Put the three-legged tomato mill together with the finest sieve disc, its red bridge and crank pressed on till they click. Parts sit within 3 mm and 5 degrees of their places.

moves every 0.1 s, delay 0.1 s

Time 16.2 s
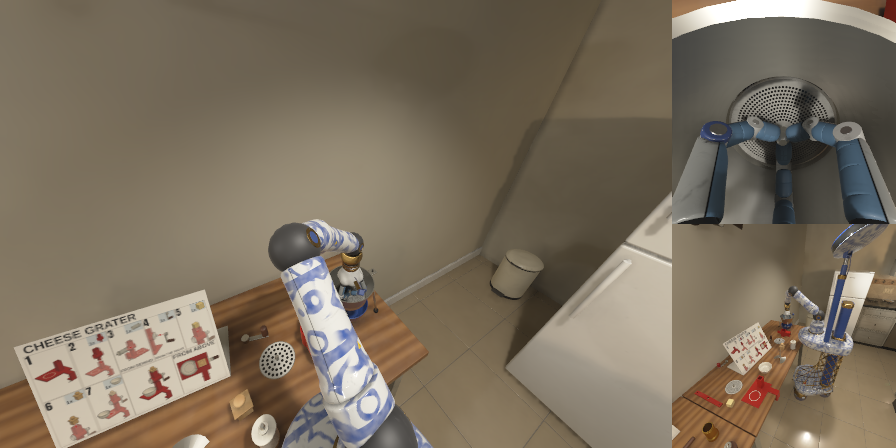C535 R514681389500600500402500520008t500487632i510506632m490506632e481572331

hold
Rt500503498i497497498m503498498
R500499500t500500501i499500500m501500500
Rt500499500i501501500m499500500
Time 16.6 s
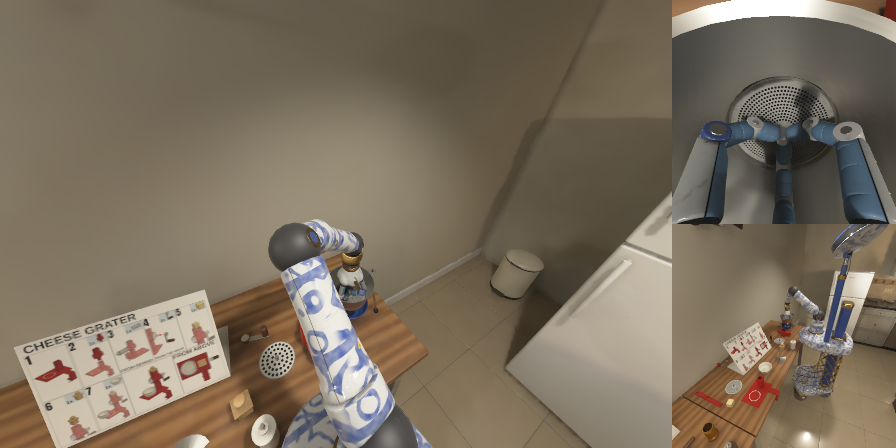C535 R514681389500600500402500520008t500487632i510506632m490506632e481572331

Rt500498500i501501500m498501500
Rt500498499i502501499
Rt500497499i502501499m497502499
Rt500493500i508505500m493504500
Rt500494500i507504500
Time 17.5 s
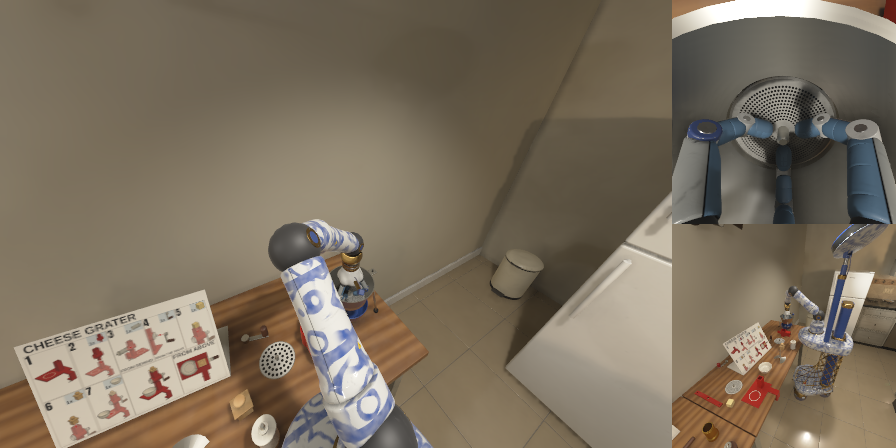C535 R514681389500600500402500520027t500478632i519511632m481510633e481572331

R500478500
R500470500
R500467500e500487487
R500466500e500488487
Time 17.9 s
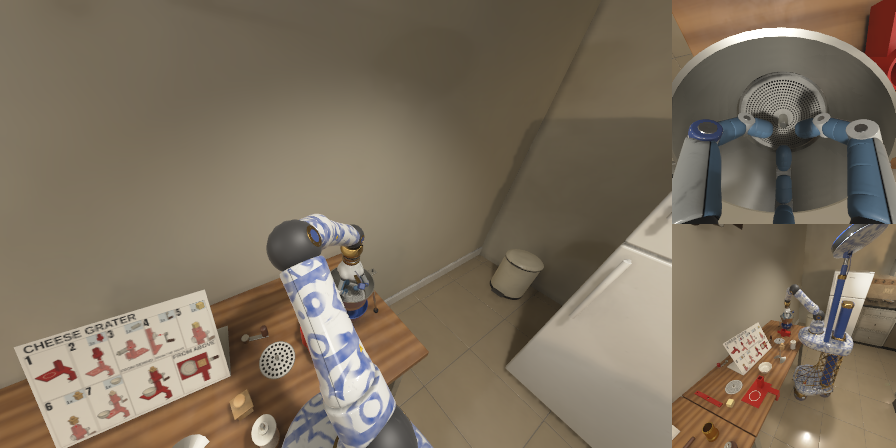C535 R514671389500600500402500520028t500478632i519511632m481510633e482568327

R499466500
R498466497
R494466493500499500500
R482469482
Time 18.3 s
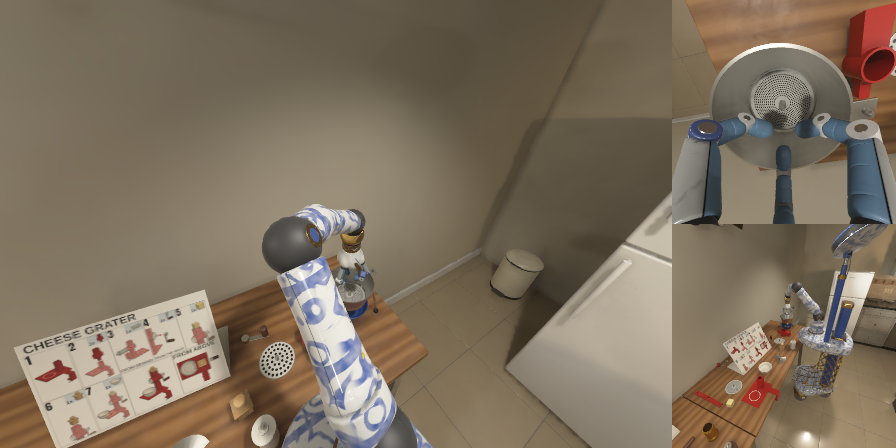C535 R514657388500600500402500520028t500478632i519511632m481510633e483562321

R468474468499498500500e493479459
R458484457499498500500e491479451
R452493451500498500500e495480447
R451500449499498500500e500483449
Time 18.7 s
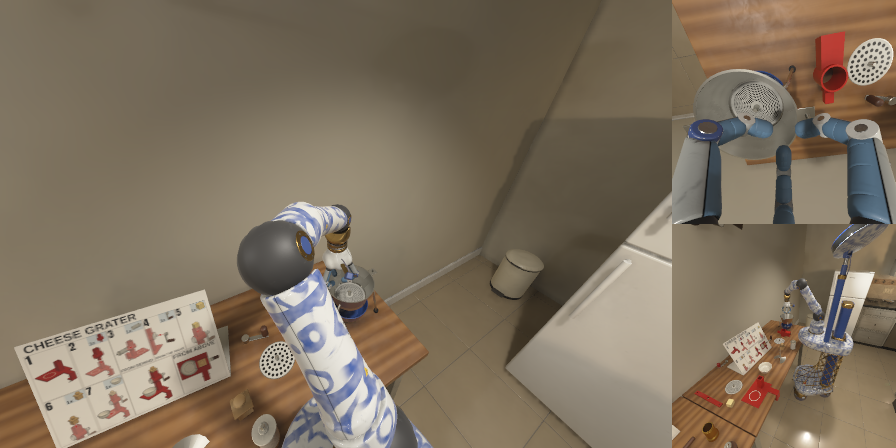C535 R500648375500600501401500517028t500478632i519511632m481510633e481554305

R450504448499497500500e503487453
R450507448e503490457
R451509449499498500500e503493461
R451511449499498500500e501497465
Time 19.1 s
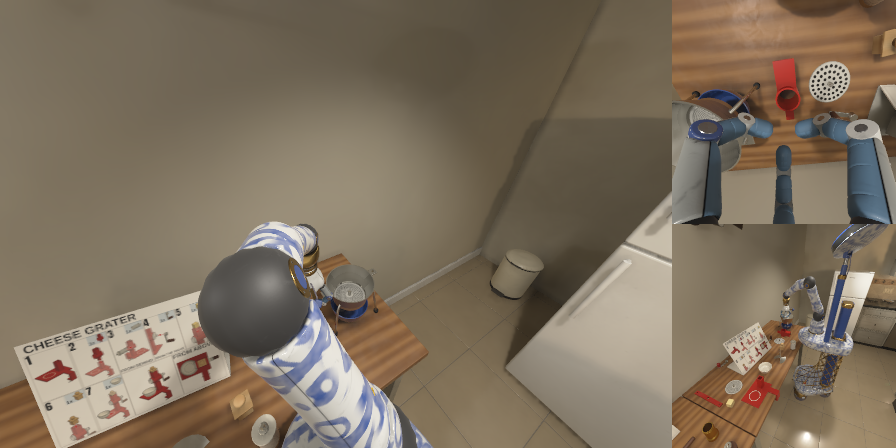C535 R479650354500600501401500514028t500478632i519511632m481511633e481547285

R451512449499497500500e499500468
R450513449499497500500e496502470
R451514449499497501500e493505471
R451515450
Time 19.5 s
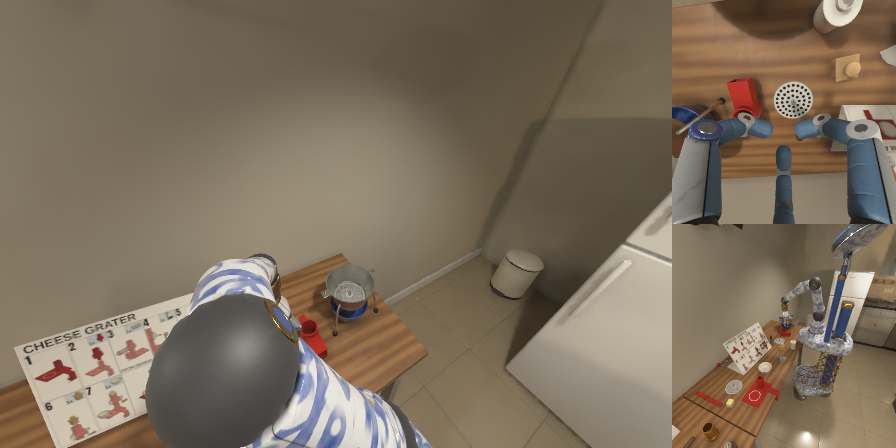C535 R458655333501600501401501510028t500478632i519511632m481511633e481547270

R451516449499498501500
R451516450499498501500e485513473
R451517450500497501500e482516472
R451518450500497501500e482519473
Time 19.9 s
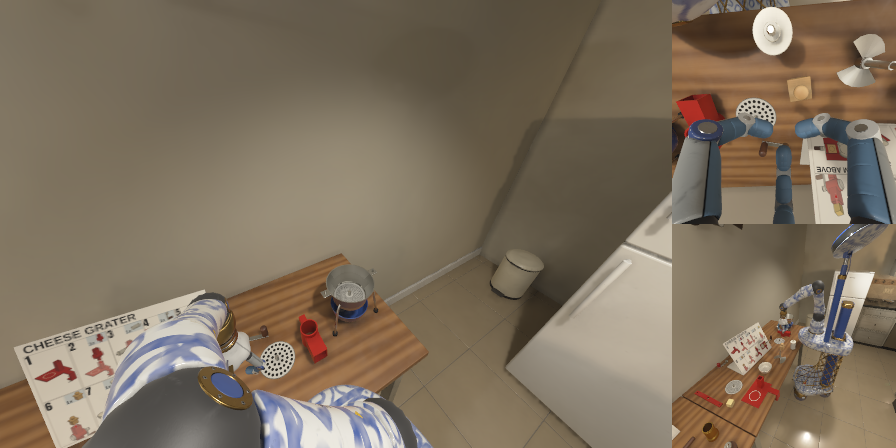C535 R438661312501600501400501507028t500478632i519511632m481511633e476551258

R451518450499497501500e482521475
R452518451e482523476
R455518454499498501500e482523479
R463515462499498501500e485520484
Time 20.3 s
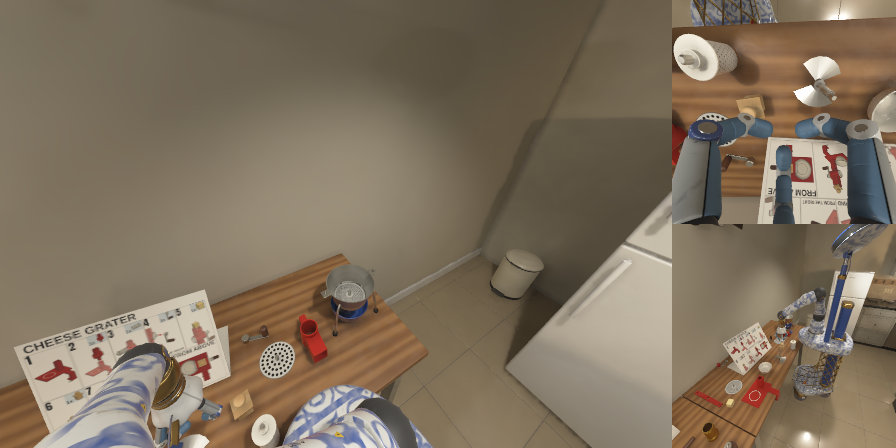C535 R418669292501600501400501504028t500478632i519511632m481511633e468560247

R474512473e489515489
R485507486
hold
hold
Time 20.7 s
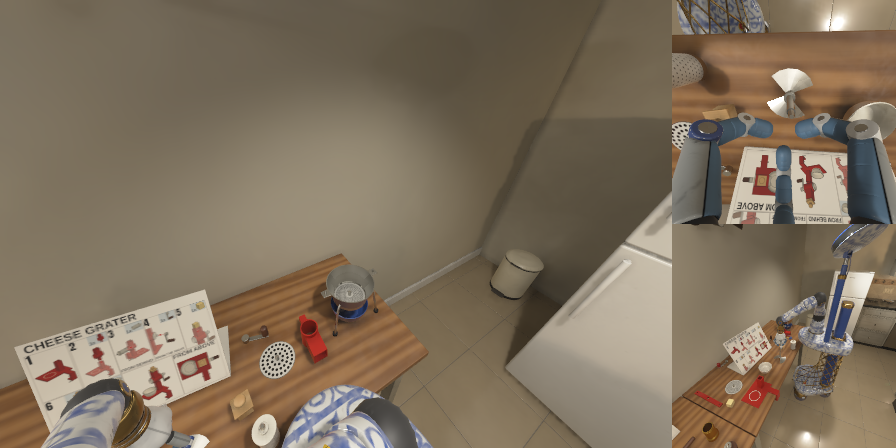C535 R408673283501600501400501502028t500478632i519511632m481511633e463567241

hold
R497510498
R495521497
R495528498
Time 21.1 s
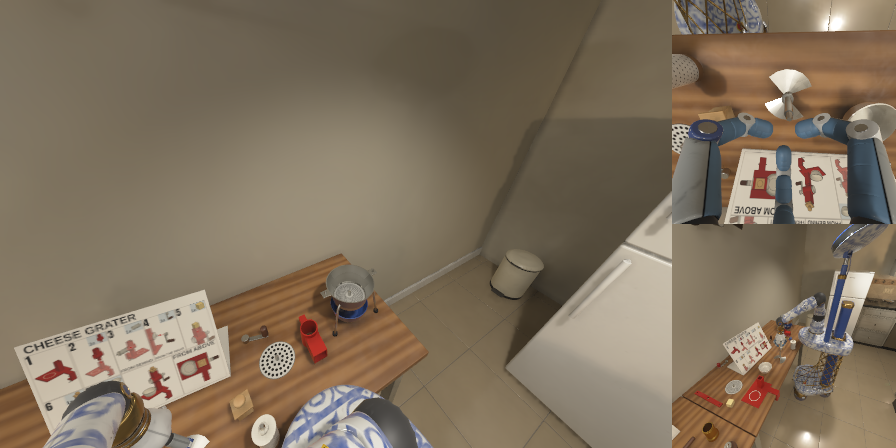C535 R407676282500600500400500502028t500478632i519511632m481511633e462568241

R497530498
R499527500e488515499
R500522500
R501515500
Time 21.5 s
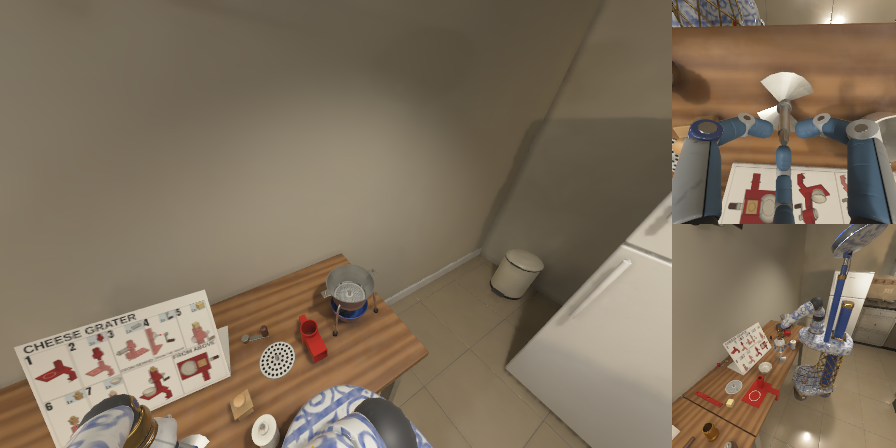C535 R406687282500600500400500502028t500478632i519511632m481511633e457574241

R501510500
R500505500
hold
hold
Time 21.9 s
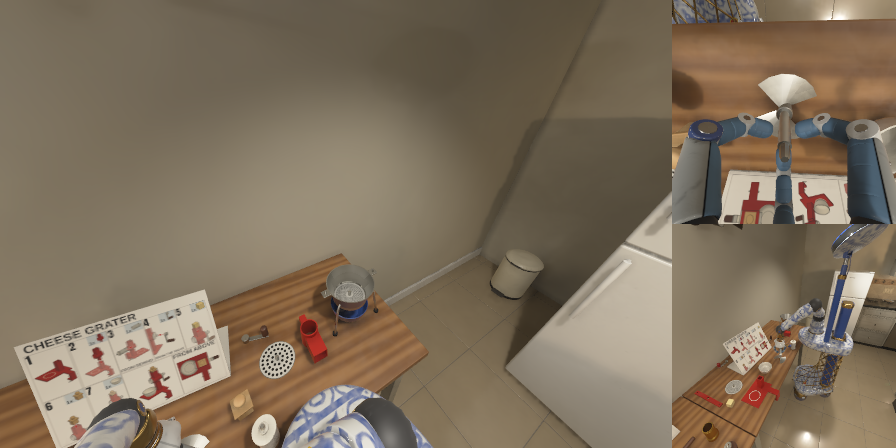C535 R406691282500600500400500502028t500478632i519511632m481511633e455576242

hold
Rt500506500i496498500m505498500
hold
Ri496498500
Rt500504500i496497500m504497500
Rt500503500i496497500m504497500
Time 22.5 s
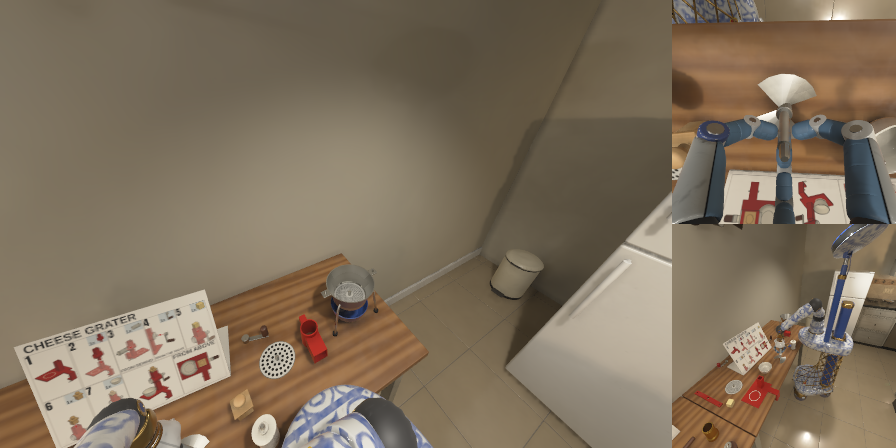C535 R406691282500600500400500502018t500484632i515509632m486509633e455576242

Rt500503500i496497500m504497500
Rt500504500i496498500m505497500
Rt500499500i500501500m505497500
Rt500501498i497498497m503498497
Rt500504496i493496495m506497494
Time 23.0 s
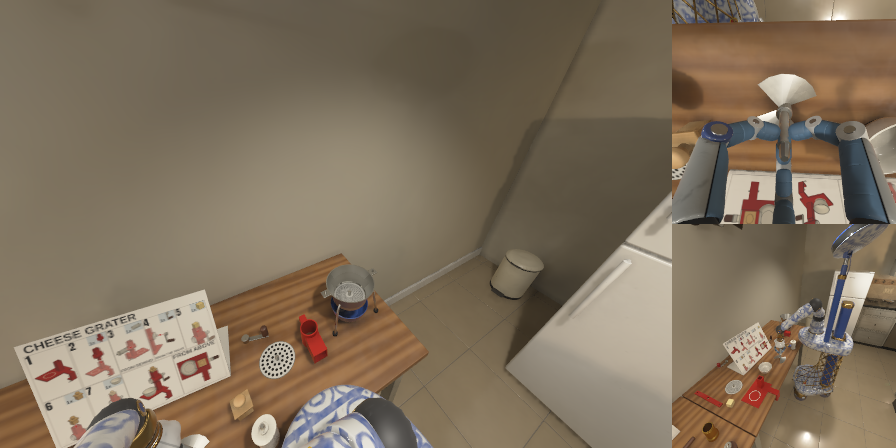C535 R406691282500600500400500502011t500487633i512507633m489506634e455576242

hold
Rm505498496
R501496500t500504498i494496496
R500489500
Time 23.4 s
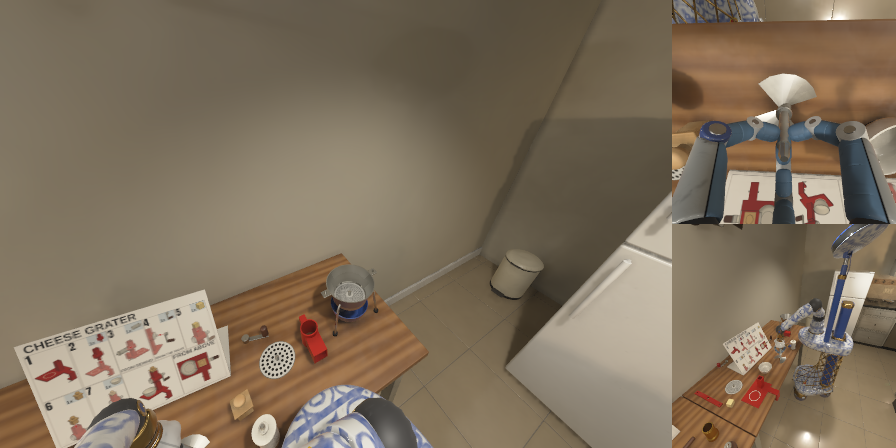C535 R406691282500600500400500502010t500487632i512507632m490505632e455576242

R500481500
R501474501
R503465503500499500500e515483499
R506455507t500505497i493495495m506497496e520479500
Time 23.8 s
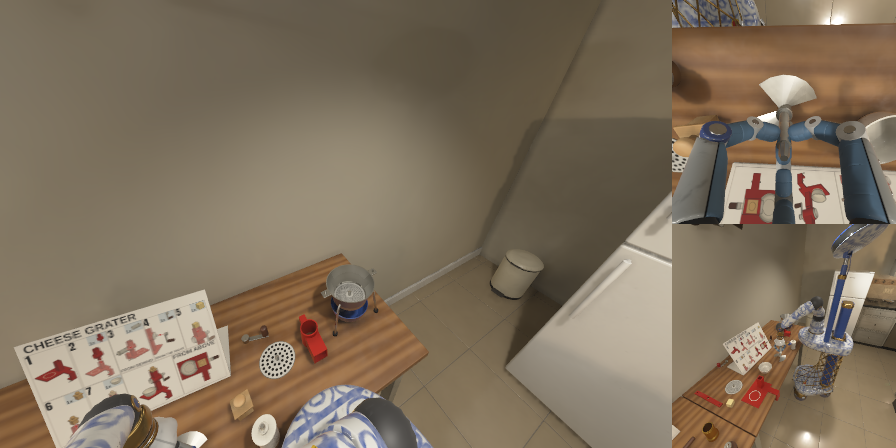C535 R407684282500600500400500502010t500487632i512507632m490505632e458572242

R512447512500499500500i492495495m507497495e525473505
R519442519500498499500t500506497i492494494m507496495e530468511
R527442527500498499500e533467516
R533447534500497499500e534469520
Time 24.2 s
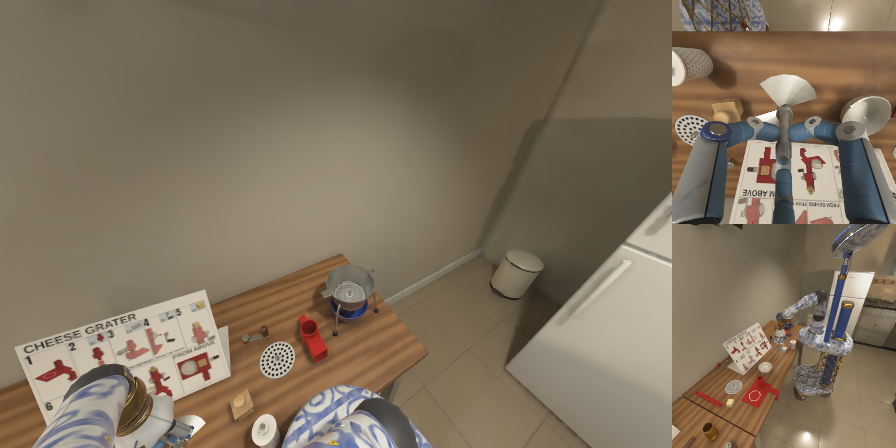C535 R411663287499600500400499500009t500487632i512507632m490505632e468561244

R538454539500496499500e535471524
R542460543501496499500e535474526
R545467545501496499500e534478527
R546472547501496499500e533481529
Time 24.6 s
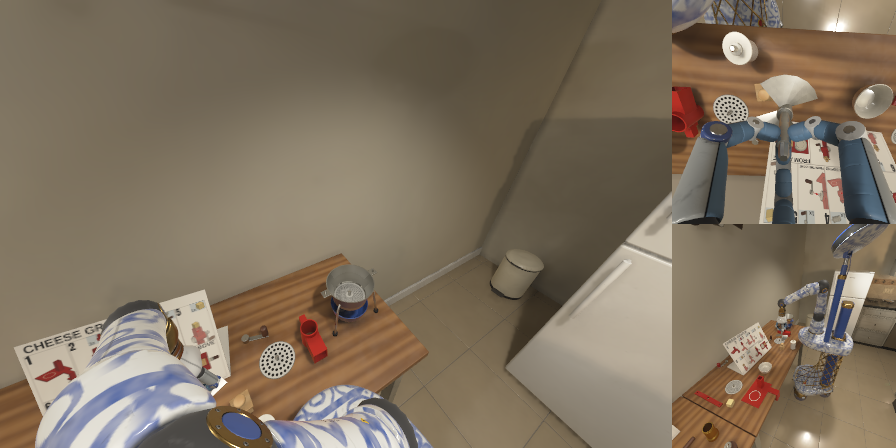C535 R427644302499600500400499495009t500487632i512507632m490505632e484548253

R548476549500496499500e532484530
R549480550500496499500e530488529
R549484551501495499500e527491527
R550487551501495499500e522494524
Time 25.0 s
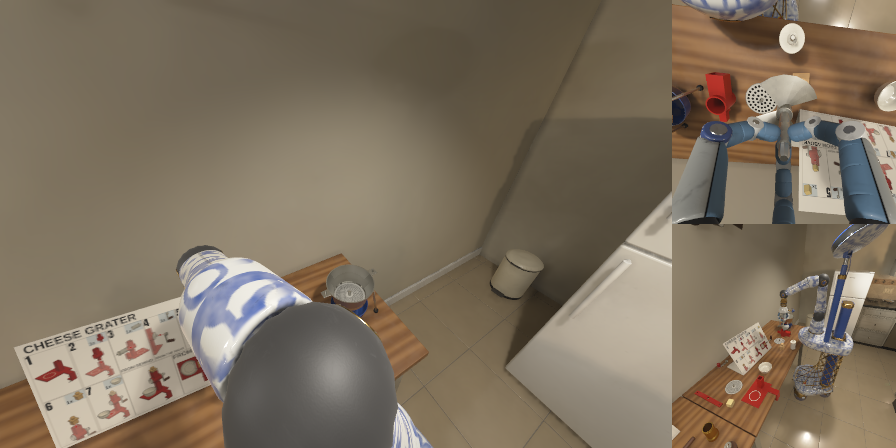C535 R446634321499600499401499489009t500487632i512507632m490505632e498541266

R551490551501495499500e522496526
R550493551501495499500
R550495552501496499500
R551496553501496499500e543504543
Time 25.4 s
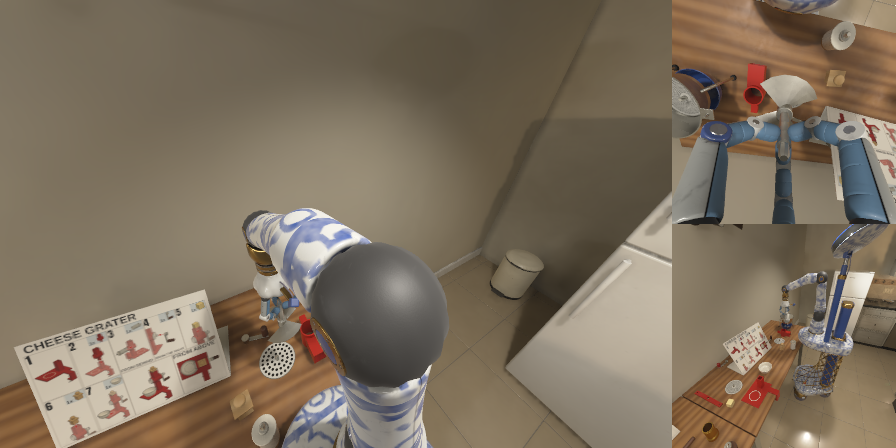C535 R467630342499600499402499482009t500487632i512507632m490505632e509539279

R551499553502495499500
R549502551502495499500
R549504551501496500500e535515537
R549506550501496500500e531517534
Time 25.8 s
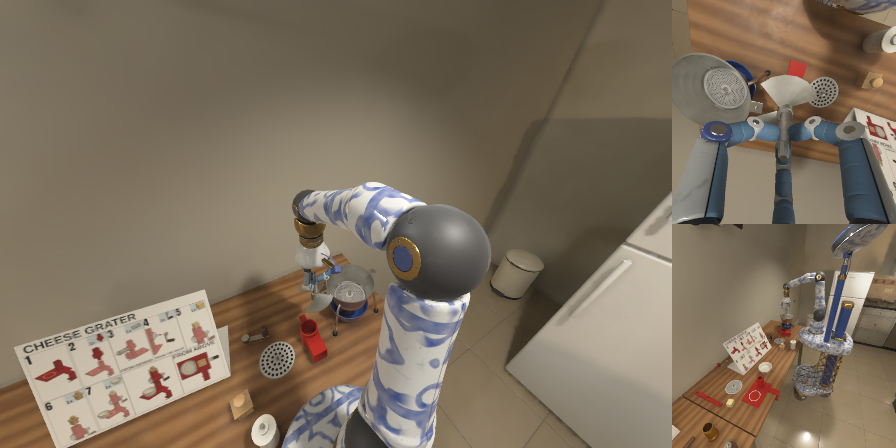C535 R488630363500600499403500476009t500487632i512507632m490505632e528542296

R546509546501495499500t500506496i493493494m507498495e527518532
R542511543502496499500e524520530
R535514536502497499500e519519525
R525516526501498500500e513515519
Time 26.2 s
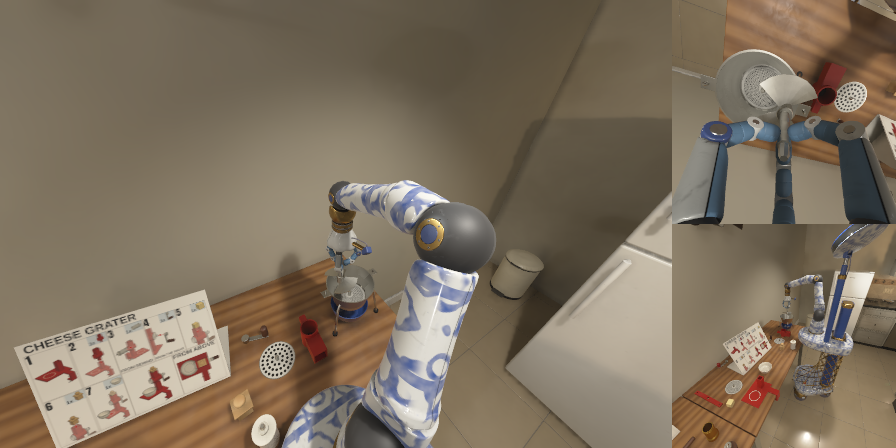C535 R508634382500600499405499470009t500487632i512506632m490505632e540551311

R514513515e508509512
R506505507
hold
R500498500501500499500
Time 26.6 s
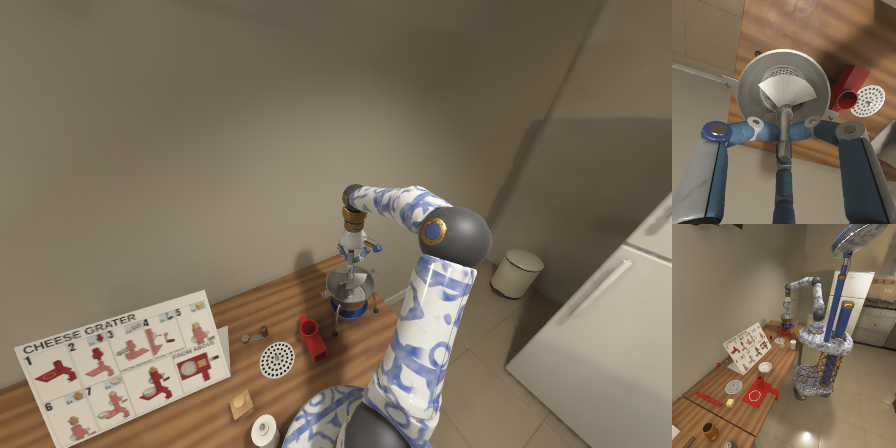C535 R515640389499600499405499468009t500487632i512506632m491505632e544556316

hold
hold
R499512500
R499526500
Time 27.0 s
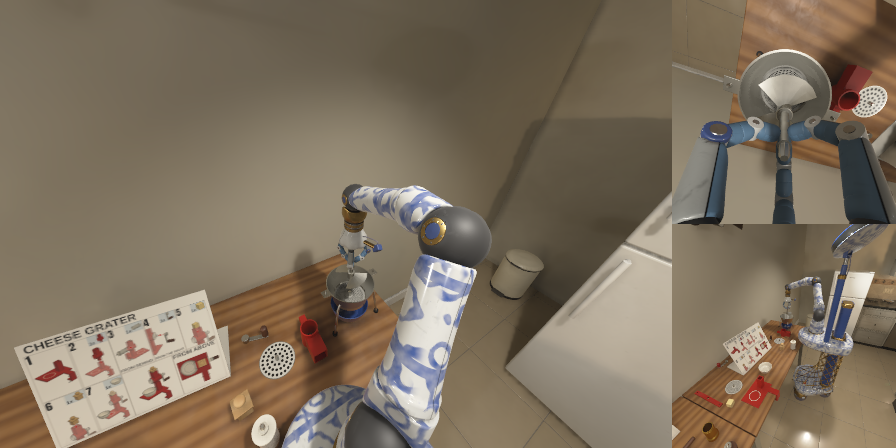C535 R515640389500600500405500468009t500487632i512506632m491505632e544555316

R499536501
R500536501
R500530500
R500522499e500506506
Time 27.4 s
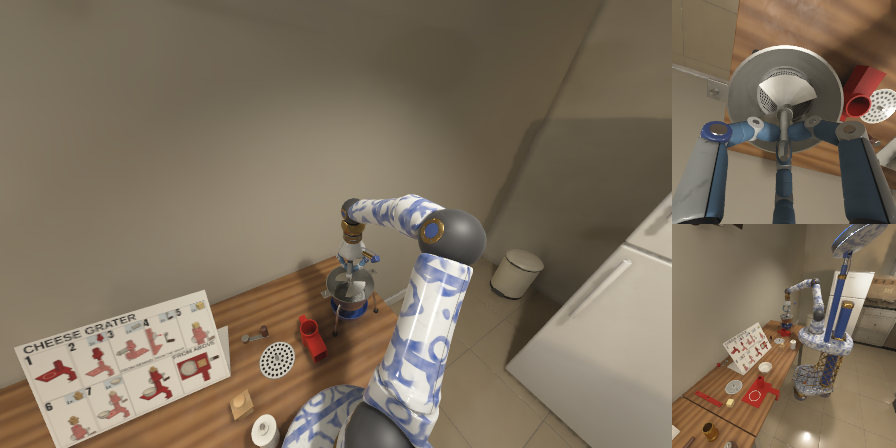C535 R515653389500600500405500468009t500487632i512506632m491506632e546560321

R499516500e499504505
R500514500i492494494m506497496e500504505
R500513501e501504505
R499511501e500505505
